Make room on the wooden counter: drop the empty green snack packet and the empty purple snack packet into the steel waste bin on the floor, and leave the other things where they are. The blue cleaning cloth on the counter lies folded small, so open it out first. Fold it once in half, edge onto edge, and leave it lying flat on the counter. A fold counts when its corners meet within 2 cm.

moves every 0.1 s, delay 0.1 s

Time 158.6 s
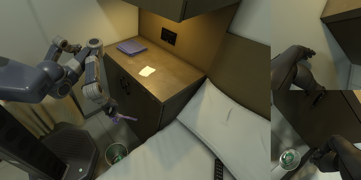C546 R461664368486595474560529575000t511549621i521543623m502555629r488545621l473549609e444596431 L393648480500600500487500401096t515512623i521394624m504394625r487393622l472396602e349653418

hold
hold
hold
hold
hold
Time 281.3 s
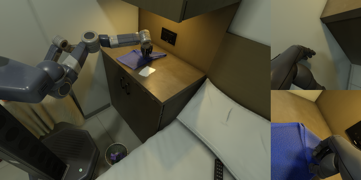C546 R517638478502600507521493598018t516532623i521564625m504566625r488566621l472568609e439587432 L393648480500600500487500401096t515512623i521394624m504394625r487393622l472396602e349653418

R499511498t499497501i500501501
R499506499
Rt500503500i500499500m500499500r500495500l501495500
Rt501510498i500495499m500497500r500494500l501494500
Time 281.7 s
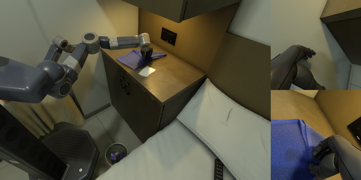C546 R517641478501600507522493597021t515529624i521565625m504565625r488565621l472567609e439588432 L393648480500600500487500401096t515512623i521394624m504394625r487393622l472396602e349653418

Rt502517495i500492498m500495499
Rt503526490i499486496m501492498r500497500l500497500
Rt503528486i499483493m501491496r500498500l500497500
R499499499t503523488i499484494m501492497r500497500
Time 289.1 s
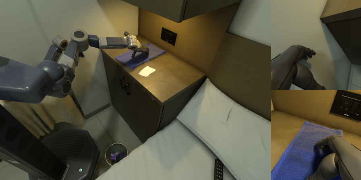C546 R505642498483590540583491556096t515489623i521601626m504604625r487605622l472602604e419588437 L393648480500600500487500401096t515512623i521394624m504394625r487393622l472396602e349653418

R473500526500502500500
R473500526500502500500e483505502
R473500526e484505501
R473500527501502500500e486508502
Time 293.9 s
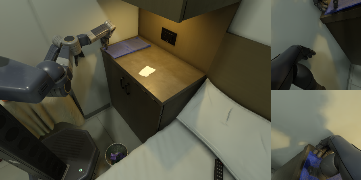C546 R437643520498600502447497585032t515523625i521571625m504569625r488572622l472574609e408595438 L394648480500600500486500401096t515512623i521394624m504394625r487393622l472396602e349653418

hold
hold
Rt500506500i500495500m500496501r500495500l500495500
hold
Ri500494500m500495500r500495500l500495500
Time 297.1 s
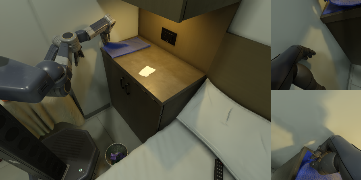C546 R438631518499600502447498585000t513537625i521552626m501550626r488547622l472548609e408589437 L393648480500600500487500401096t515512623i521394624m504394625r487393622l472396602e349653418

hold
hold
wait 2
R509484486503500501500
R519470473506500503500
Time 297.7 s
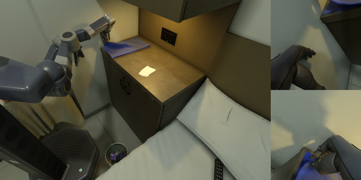C546 R440628516498600503447496585000t513537625i521552626m501550626r488547622l472548609e408587437 L393648480500600500487500401096t515512623i521394624m504394625r487393622l472396603e349653418

R523464466507500504500e500478494
R523467466507500504500e505478494
R525472464507500505500
R527477462507500505500
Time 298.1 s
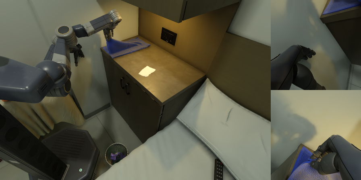C546 R451614501491598515448483583000t513537625i521552626m501550626r488547622l472548609e408578434 L393648480500600500487500401096t515512623i521394624m504394625r487393622l472396602e349653418

R528483460507500505500
R529489459507500505500
R529497458507499505500
R529504458507499504500
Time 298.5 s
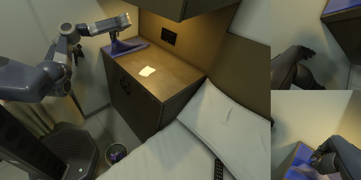C546 R464609484484595526449469580000t513538624i521552626m501550626r488547622l472548609e416575433 L393648480500600500487500401096t515512623i521394624m504394625r487393622l472396602e349653418

R529511459507500504500
R528517460507500504500e531507497
R526521462506500504500e533500492
R524523466505500504500e534494488
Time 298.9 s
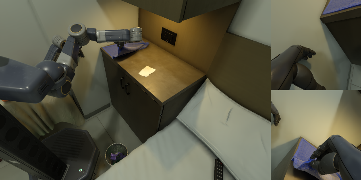C546 R477617468478591536452458577000t513538624i521552626m501550626r488547622l472548609e429576431 L394648480500600500487500401096t515512623i521394624m504394625r487393622l472396602e349653418

R521526470503500502500e532497488
R517530474502500501500e528504490
R513532480m504487493e524511494
R511532484500500500500e520514496
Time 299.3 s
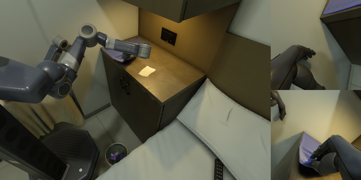C546 R485629457475588540453453575000t513538624i521552626m501551626r488547622l472548609e442577427 L394648480500600500487500401096t515512623i521394624m504394625r487393622l472396602e349653418

R509533485e520512494
R508531487t507537480l500501500e520509492
R505518492t505527487i499485493m503492495r499504500l499505500e513504494
Rt503507496i500501498m503505498r499509500l499511501
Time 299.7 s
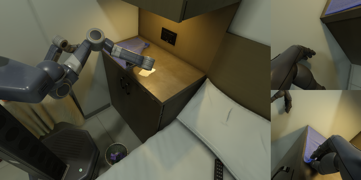C546 R489642452475588540453453575000t514538624i521553626m501551627r488548622l472550609e449580424 L394648480500600500487500401096t515512623i521394624m504394625r487393622l472396602e349653418

R498499499t502492500i500511499m502513499r499516500l500518501
R498498499500500500500t501488501i499513500m501513500r501510500l501514500
Rt501486501i499511499m501512499r501509500l501507499
Rt500493501i500505500m501505500r501505500l501503499
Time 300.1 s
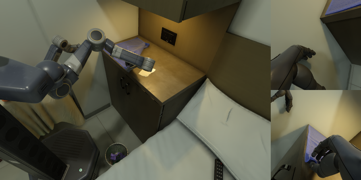C546 R489642452475588540453453575021t515529624i521565626m504565626r488562622l472566610e449580424 L393648480500600500487500401096t515512623i521394624m504394625r487393622l472396602e348653418

Rt500499500i501500500m500501500r500504500
hold
Ri500499500
Rm500499500
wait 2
R506498490496502498500m500501500r500501500l500501500
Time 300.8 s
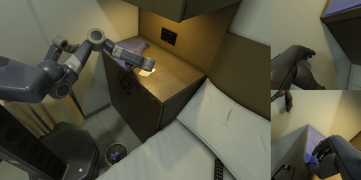C546 R489642452475588540453453575023t515528624i521566625m504565626r488566622l473568609e449580424 L393648480500600500487500401096t515512623i521394624m504394625r487393622l472396602e349653418

R512495482492504495500t500499500i500501500r500502500l500502500
R510482486490504494500
R504468498490502493500t500498500i500502500m500502500e482490506
R498465515492500491500r500501500l500501500e475492510
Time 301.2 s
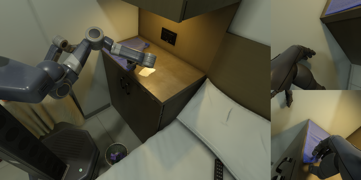C546 R493635447484595528454468582025t515527624i521567625m504567626r488568622l473569609e446577425 L394648480500600500487500401096t515512623i521394624m504394625r487393622l472396602e349653418

R493469530495498489500r500501500l500501500e473494511
R491480541499497488500t500499500e473497511
R491491548503496488500t500499500i500501500m500501500r500501500l500501500e476501510
R491496551506495487500l500501500e479503509
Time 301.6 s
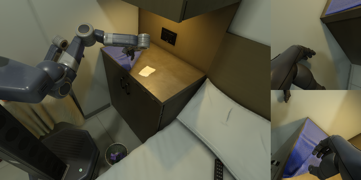C546 R491626464500597526445479581027t515526624i521568625m504568626r488569622l473570609e434575430 L393648480500600500487500401096t515512623i521394624m504394625r487393622l472396602e349653418

R490497551506495487500t500499500i500501500r500501500l500502500e481504508
R490497551506496488500t500499500i500501500e484507507
R491499551506496488500t500498500i500501500m500501500r500501500e488510507
R492502550505496488500i500501500r500501500e493512507
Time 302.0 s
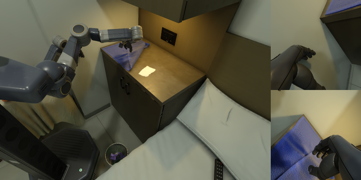C546 R487625487515593534436483575029t515525624i521569625m504569626r488570622l473572609e427578433 L393648480500600500487500401096t515512623i521394624m504394625r487393622l472396602e349653418

R493504550505496489500i500501500m500502500r500502500l500501500e497514506
R494506551505496490500i500501500e502516504
R494508551505497490500t500499500i500502500l500502500e506518504
R495509550505497490500i500501500l500501500e511520503
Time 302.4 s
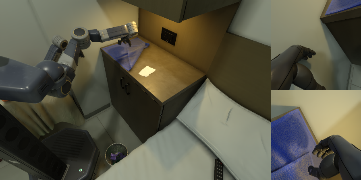C546 R485628510527587541430489570032t515523624i521571625m504571626r488571622l472573609e427584435 L393648480500600500487500401096t515512623i521394624m504394625r487393622l472396602e349653418

R495508547504497491500e517520500
R497505528503498494500
hold
hold
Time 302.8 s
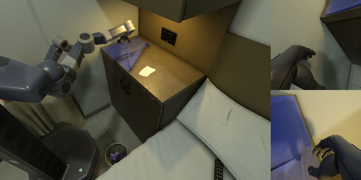C546 R484630524533583545427492568033t515523624i521571625m504571626r488572622l472574609e431590435 L394648480500600500487500401096t515512623i521394624m504394625r487393622l472396602e349653418

R499498498
hold
hold
R502518507502498499500
R504534514503496498500
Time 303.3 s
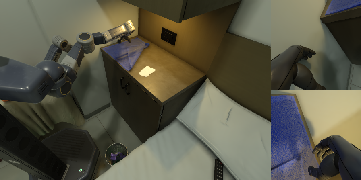C546 R484631524533582546426492567033t515523624i521571625m504571626r488572622l472574609e432592435 L393648480500600500487500401096t515512623i521394624m504394625r487393622l472396602e349653418

R504532511
R501519503501499499500
R498507499
hold
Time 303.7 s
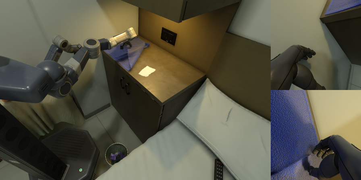C546 R486643528533581549424492565033t514523624i521571625m504571626r488572622l472574609e437598434 L394648480500600500486500401096t515512623i521394624m504394625r487393622l472396602e349653418

hold
hold
Rt501499500
hold
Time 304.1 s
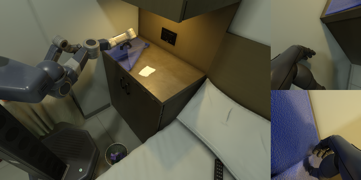C546 R485643528533580549424492565033t514522624i521571625m504571626r488572622l472574609e437598434 L393648480500600500487500401096t515512623i521394624m504394625r487393622l472396602e349653418

Rt501504500i500495500m500494499r500494500l500495500
hold
Ri500495500m500494500r500494500l500495500
Rt501504500i500495500m500495500r500494500l500495500
Rt500504500i500495500m500496500r500494500l500495500
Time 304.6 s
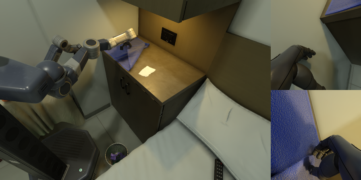C546 R486643528533580549424492565024t515526624i521565625m504564625r488564622l472568609e437598434 L394648480500600500487500401096t515512623i521394624m504394625r487393622l472396602e349653418

Rt500504500i500495500m500495500r500494500l500495500
Rt500505500i500495500m500495500r500494500l500495500
Rt501505500i500495500m500495500r500494500l500495500
Rt501505500i500494500m500495500r500494500l500494500
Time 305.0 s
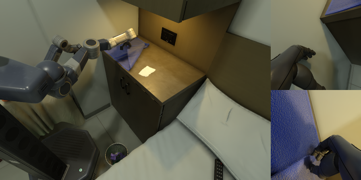C546 R485643528533580549424492565013t514530624i521559626m504558625r488557622l472561609e437598434 L394648480500600500487500401096t515512623i521394624m504394625r487393622l472396602e349653418

Rt501505500i500494500m500495500r500494499l500494500
Rt501506500i500494500m500495500r500494499l500494500
Rt501506500i500493499m500495500r500494500l501494500
Rt500507500i500493499m500495500l501494500
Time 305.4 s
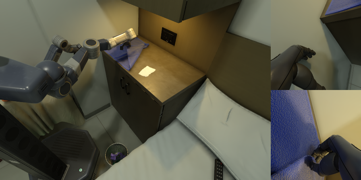C546 R485643528533580549424492565003t515534625i521554626m504552625r488549622l472554610e437598434 L393648480500600500487500401096t515512623i521394624m504394625r487393622l472396602e349653418

Rt500508499i500493498m500494500l500495500
hold
Rt502519494i498489496m501495497
Rt504533486i497482492m502492495
Rt506543478i497476489m502489493
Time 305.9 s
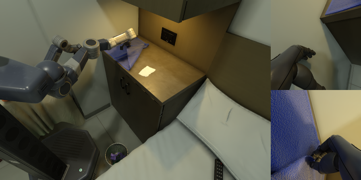C546 R485643528533580549424492565000t514536626i521552626m504549626r488547622l472549610e437598434 L393648480500600500487500401096t515512623i521394624m504394625r487393622l472396602e349653418

Rt506541478m501488493
hold
Rt506540478i497476488m503488494
hold
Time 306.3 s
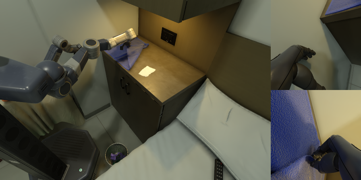C546 R485643528533581549424492565000t514538625i521551626m503549626r488547622l472549610e437598434 L393648480500600500487500401096t515512623i521394624m504394625r487393622l472396602e349653418

hold
R502487497m501488493
R505475496
R507469496
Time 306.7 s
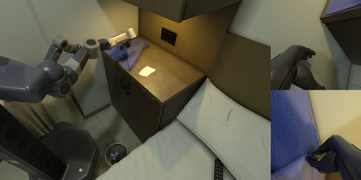C546 R486640528533580549424492565000t514539625i522551626m504549626r488547622l472549610e438596433 L394648480500600500487500401096t515512623i521394624m504394625r487393622l472396602e349653418

R506471496
R503483497
R500494498
hold
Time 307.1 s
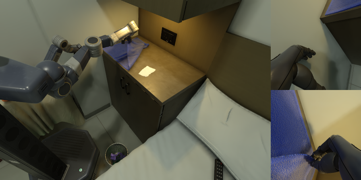C546 R489630527533581549424492565000t514539625i522552626m503548626r488547622l472549610e442594432 L394648480500600500487500401096t515512623i521394624m504394625r487393622l472396602e349653418

hold
R507486494503506503500
R516474489506512507500e491485500
R519470486507514508500e492481499
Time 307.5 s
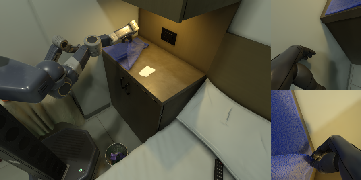C546 R493625525533580550431485571000t514539625i522551626m503548626r488547622l472549610e440590432 L394648480500600500487500401096t515512623i521394624m504394625r487393622l472396602e349653418

R520473486507515507500
R522477487506515507500
R523480487506514507500
R525483485507515507500
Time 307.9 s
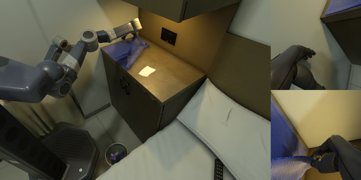C546 R503615520535579550450471582000t513539625i522551626m503548626r488547622l472549610e438584431 L393648480500600500487500401096t515512623i521394624m504394625r487393622l472396602e349653418

R525485485507515508500
R525489486507514507500
R526491485507515507500
R527495485506515507500e505497497
